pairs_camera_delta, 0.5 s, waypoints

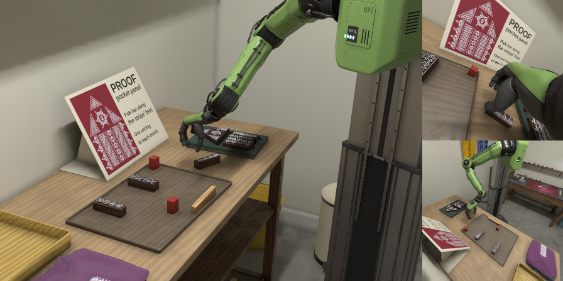R -65 15 1912, -11 90 43, -72 -37 58, 38, tips 15 20 125, 24 73 125, 7 73 126, -10 40 67. Base. Camera 854, 3 -92 -39

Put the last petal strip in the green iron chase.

position x=+0 y=+0 z=+2 grip=-1 index index_x=+0 index_y=+0 index_z=+0 middle middle_x=+0 middle_y=+0 middle_z=+0 ring ring_x=+0 ring_y=+0 ring_z=+0 | base forward=+0 left=+0 turn_left=-6.7
